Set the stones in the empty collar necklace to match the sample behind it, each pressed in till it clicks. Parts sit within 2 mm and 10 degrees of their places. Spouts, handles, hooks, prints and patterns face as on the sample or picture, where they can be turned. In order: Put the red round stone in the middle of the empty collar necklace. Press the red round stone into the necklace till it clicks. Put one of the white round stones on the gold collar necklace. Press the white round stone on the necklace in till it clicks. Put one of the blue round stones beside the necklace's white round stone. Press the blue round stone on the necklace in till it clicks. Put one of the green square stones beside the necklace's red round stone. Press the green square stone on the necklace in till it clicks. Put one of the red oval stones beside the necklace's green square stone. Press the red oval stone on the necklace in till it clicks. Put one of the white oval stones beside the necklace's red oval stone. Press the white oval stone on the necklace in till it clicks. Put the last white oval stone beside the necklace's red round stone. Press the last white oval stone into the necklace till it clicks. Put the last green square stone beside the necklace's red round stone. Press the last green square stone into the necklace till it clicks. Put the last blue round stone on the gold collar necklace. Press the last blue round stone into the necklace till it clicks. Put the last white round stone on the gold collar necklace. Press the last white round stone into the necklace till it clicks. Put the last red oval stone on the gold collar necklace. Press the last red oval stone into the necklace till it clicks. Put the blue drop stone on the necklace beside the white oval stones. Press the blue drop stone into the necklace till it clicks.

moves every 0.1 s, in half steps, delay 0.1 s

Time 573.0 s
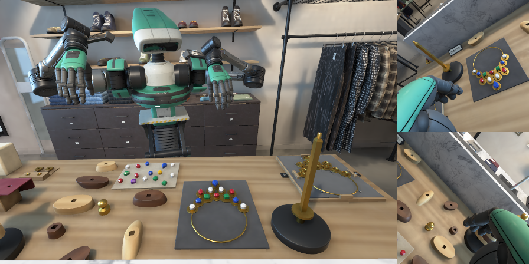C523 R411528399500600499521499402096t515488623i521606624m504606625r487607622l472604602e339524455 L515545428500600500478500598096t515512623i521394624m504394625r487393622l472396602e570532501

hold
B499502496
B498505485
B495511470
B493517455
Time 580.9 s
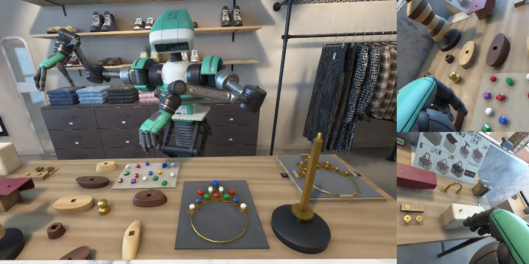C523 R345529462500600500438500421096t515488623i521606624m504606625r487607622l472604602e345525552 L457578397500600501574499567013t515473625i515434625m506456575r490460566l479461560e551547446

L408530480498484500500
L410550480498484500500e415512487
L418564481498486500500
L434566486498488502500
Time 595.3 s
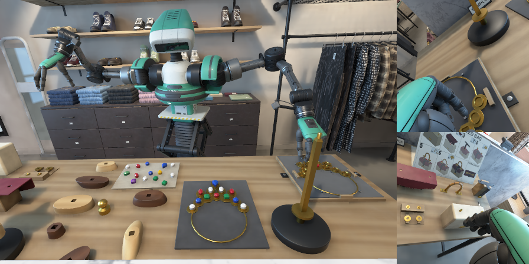C523 R346529462500600500438500421096t515488623i521606624m504606625r487607622l472604602e345525552 L590591402501600500494500600011t516472624i515435625m506457573r490459564l479461559e594512506

L389498494502500502500i500499500r500501501
L389500494t499501500
L389502494r500501501
L389502494500500500500
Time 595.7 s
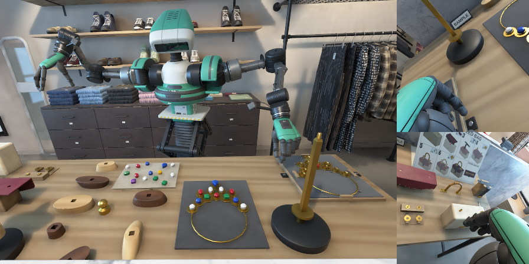C523 R345528462500600500438500421096t515488623i521606624m504606625r487607622l472604602e345525552 L567591401500600500494500600012t515472624i515434625m507456574r490460565l478461559e594513501

L387500492
L387498492
L389500494
L389500494
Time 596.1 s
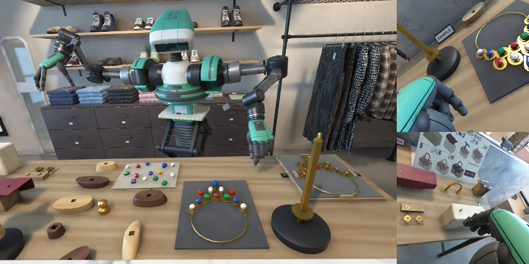C523 R345529462500600500438500421096t515488623i521606624m504606625r487607622l472604602e345525552 L544591399500600500494500600013t515473624i515434625m506456574r490460566l479461560e593521492

L389500494
L389498494
L389500494
L387500494e443560421
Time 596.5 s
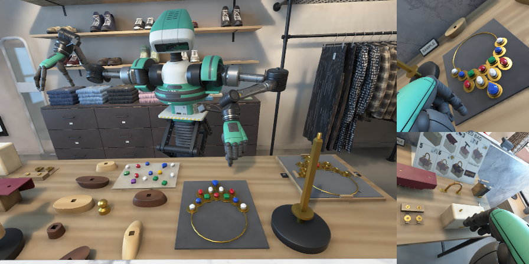C523 R346529462500600500438500421096t515488623i521606624m504606625r487607622l472604602e345525552 L522591398499600500494500600013t515473624i515434625m506456574r490460566l479461560e588533478

L387500494500502498500
L389498492
L389500494
L389500494
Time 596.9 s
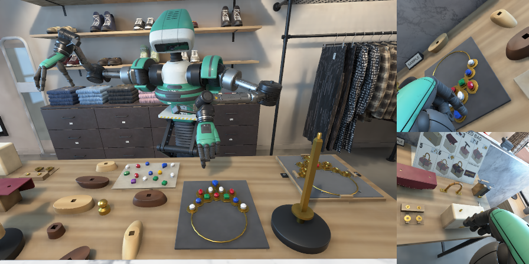C523 R345529462500600500438500421096t515488623i521606624m504606625r487607622l472604602e345525552 L499591396500600500494500600013t515473624i515434625m506456574r490460566l479461560e576545463

L389500494
L389500494
L389498494e401516452
L391500494e400510461
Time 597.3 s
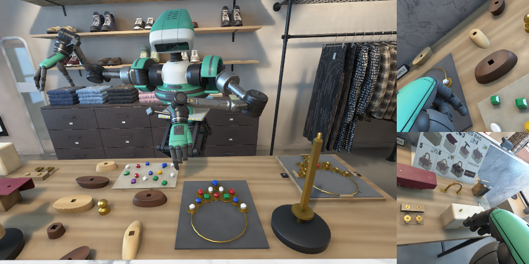C523 R345529462500600500438500421096t515488623i521606624m504606625r487607622l472604602e345525552 L476591395500600500494500600013t515473624i515434625m506456574r490460566l479461560e557553451

L395504493e403508468
L403510494e408508478
L421518497
L444524497
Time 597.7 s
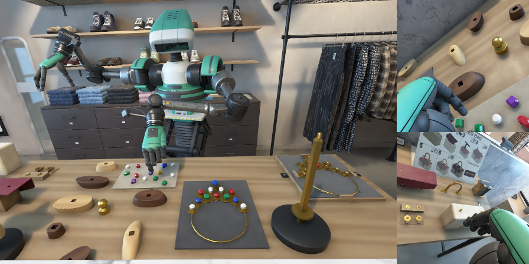C523 R345529462500600500438500421096t515488623i521606624m504606625r487607622l472604602e345525552 L455592393500600500494500600013t515473624i515434625m506456574r490460566l479461560e537555444

L468522499
L486514499
L496506500
hold
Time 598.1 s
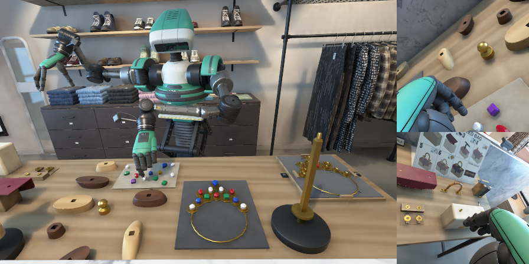C523 R345529462500600500438500421096t515488623i521606624m504606625r487607622l472604602e345525552 L449596393500600500494500600013t515473624i515434625m506456574r490460566l479461560e529557443

L500500500
hold
L500502500
L502508502
L502516502
L502522502
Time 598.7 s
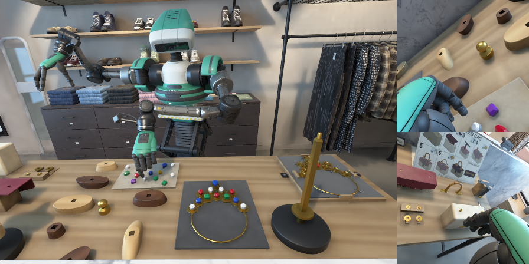C523 R345529462500600500438500421096t515488623i521606624m504606625r487607622l472604602e345525552 L449597393500600500494500600013t515473624i515434625m506456574r490460566l479461560e529557443

L500524500
L500522500
L500518500
L500512500
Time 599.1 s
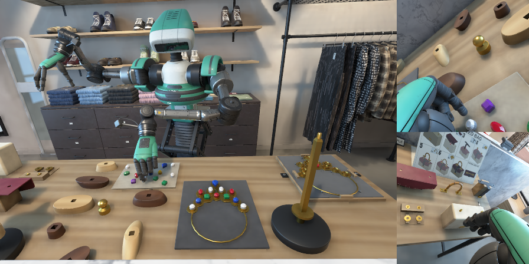C523 R345529462500600500438500421096t515488623i521606624m504606625r487607622l472604602e345525552 L449602393500600500494500600013t515473624i515434625m506456574r490460566l479461560e529559444

L500506500
L500504502
hold
Lt500496500i500504500
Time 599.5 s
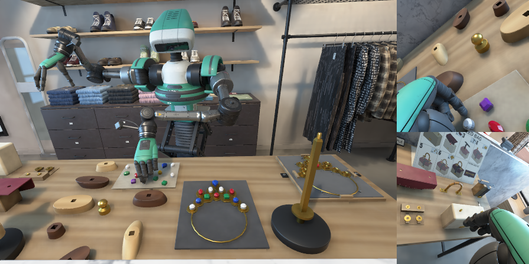C523 R345528462500600500438500421096t515488623i521606624m504606625r487607622l472604602e345525552 L449603393500600500494500600013t515473624i515434625m506456574r490460566l479461560e529560445

hold
Li500505500
Lt500496500i500506500
Li501507500
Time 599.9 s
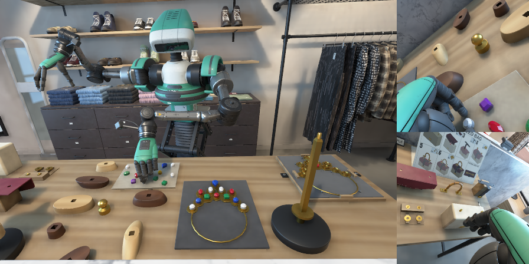C523 R345529462500600500438500421096t515488623i521606624m504606625r487607622l472604602e345525552 L449603393500600499494501600009t515469624i515435626m506456574r490460566l479461560e530560445

Lt500497500i501508499
Lt500497500i501509499
Lt500501500i501507499
Lt500496499i501508498r500500499l500500499
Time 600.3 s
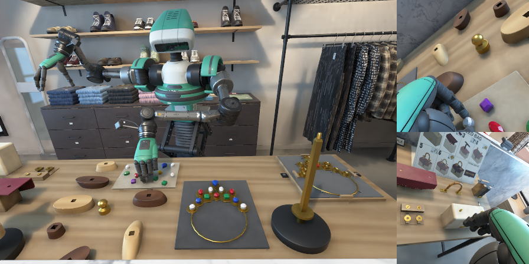C523 R345529462500600500438500421096t515488623i521606624m504606625r487607622l472604602e345525552 L449603393500600499494501600004t515467624i515438626m506456574r490460566l479461560e530560445

Lt501493498i502510497m500500497r500500497l501500497
L500506502
Lt501491497i502509497m500500497r500500497
Lt501491498i501509497m500500497r500500497l501500498
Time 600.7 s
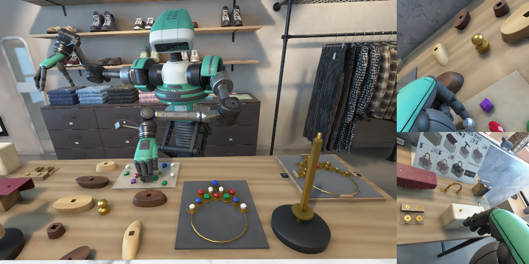C523 R345529462500600500438500421096t515488623i521606624m504606625r487607622l472604602e345525552 L449603393500600499494501600004t515467624i516441626m507456572r490460563l479461557e530560445

Lt501492498m500500497l500500498
Lm500500497r500500497l500500498
L500500502m500500497l500499498
L500492502
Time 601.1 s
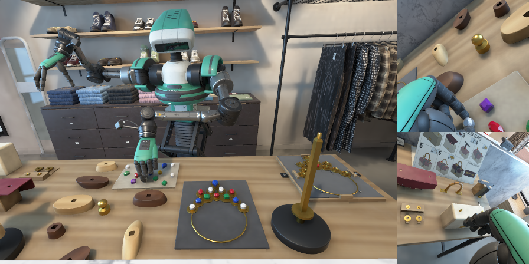C523 R345529462500600500438500421096t515488623i521606624m504606625r487607622l472604602e345525552 L449603393500600499494501600003t515467624i516440626m507456568r490460561l479461555e529560445

L502474502m500500497r500499498l500499498
L504450502
L516442501e513474491
L534450501500498500500r500498499l500499499e530476493
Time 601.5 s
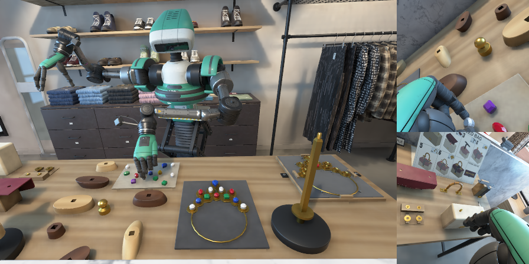C523 R345529462500600500438500421096t515488623i521606624m504606625r487607622l472604602e345525552 L449598393500600500494500600003t515467624i516441626m507456565r490460558l478460553e530558444

L558466499e550484502
L582484499502496500500e571492512
L600494497
L612500498500496500500
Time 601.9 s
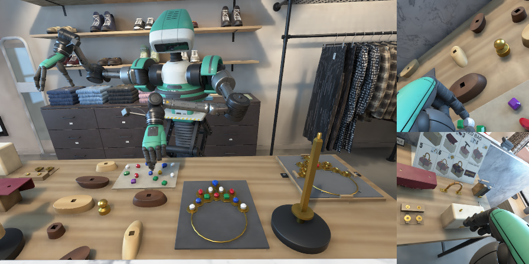C523 R345529462500600500438500421096t515488623i521606624m504606625r487607622l472604602e345525552 L460590393500600500493500600003t515467624i516441626m507456565r490458557l478459552e539554444

L616500498500496500500
L616502500
L616500498502496500500e593470548
L616500498e589464552
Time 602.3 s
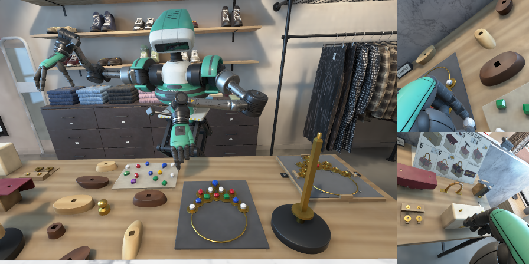C523 R345529462500600500438500421096t515488623i521606624m504606625r487607622l472604602e345525552 L483591393500600500490500600003t515467624i516441626m507456565r490458557l478459552e559553452

L616500498500496500500e581462557
L616502500500496500500e576458562
L616498498500496500500
L616500498502496500500
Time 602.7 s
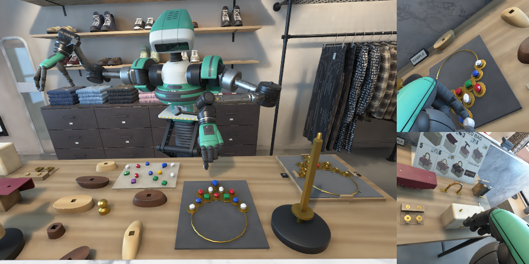C523 R345529462500600500438500421096t515488623i521606624m504606625r487607622l472604602e345525552 L507591393500600500488500599003t515467624i516441626m507456565r490458557l478459552e577545463

L616500498502496500500
L616500498500494500500
L616498498
L616500498500496500500
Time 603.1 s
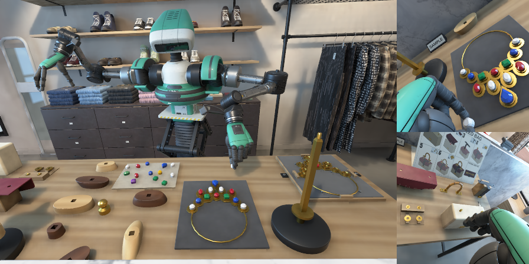C523 R345529462500600500438500421096t515488623i521606624m504606625r487607622l472604602e345525552 L531591392500600500485500599003t515467624i516441626m507456565r490458557l478459552e588534477

L616500498500496500500
L616500498500496500500
L616500498500496500500
L616500498500496500500
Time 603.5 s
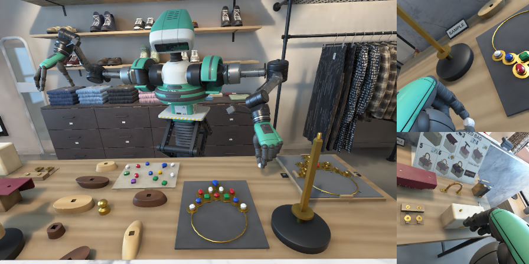C523 R345529462500600500438500421096t515488623i521606624m504606625r487607622l472604602e345525552 L554591392500600500483500598003t515467624i516441626m507456565r490458557l478459552e592524488

L614502498500496500500
L608506498500496500500e504488522
L592512498498496500500
L572520498
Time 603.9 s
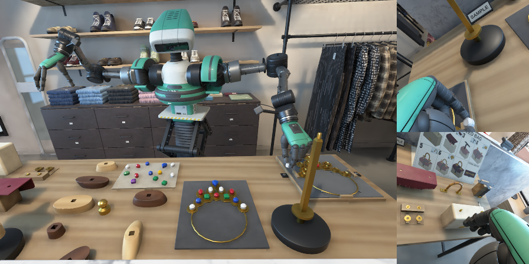C523 R345529462500600500438500421096t515488623i521606624m504606625r487607622l472604602e345525552 L577591392500600500480500598003t515467624i516441626m507456565r490458557l478459552e594518494

L548522500500498498500
L524516500
L508510499
hold
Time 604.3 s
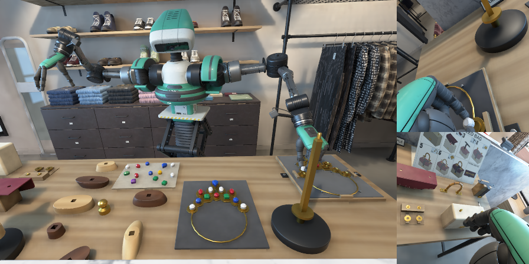C523 R346529462500600500438500421096t515488623i521606624m504606625r487607622l472604602e345525552 L588595391500600500479500598003t515467624i516441626m507456565r490458557l478459552e594518495

hold
hold
L500502502
L500506502
L500510502
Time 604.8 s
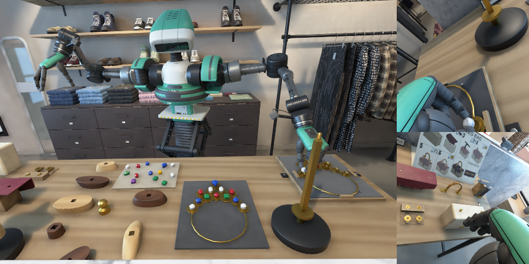C523 R345529462500600500438500421096t515488623i521606624m504606625r487607622l472604602e345525552 L589596391500600500478500598003t515467624i516441626m507456565r490458557l478459552e594519495

L498512500
L500512500
L500510500
L500508500
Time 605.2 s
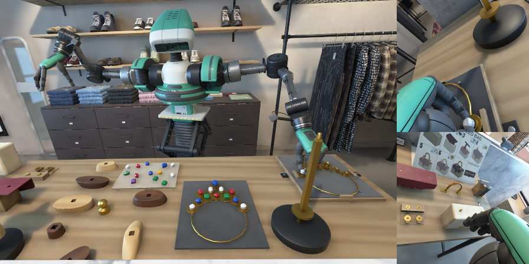C523 R345529462500600500438500421096t515488623i521606624m504606625r487607622l472604602e345525552 L588598391500600500479500598003t515467624i516441626m507456565r490458557l478459552e594519494

L500506500t501494498i501506498
Lt500498500i500502500
Lt500501500i500499500
Lt500501500i500498500
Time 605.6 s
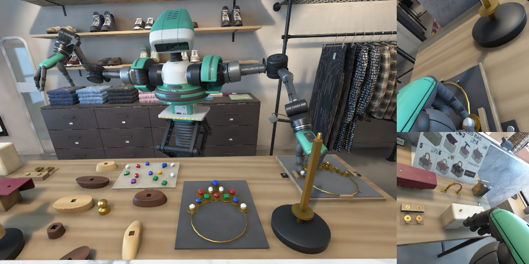C523 R345529462500600500438500421096t515488623i521606624m504606625r487607622l472604602e345525552 L588599391500600500478500598004t515468624i515440626m507456565r490458557l478459552e594519494

Lt500502500i500498500
Lt500502500i499497500
Lt500504500i499495500
Lt500502500i499495500
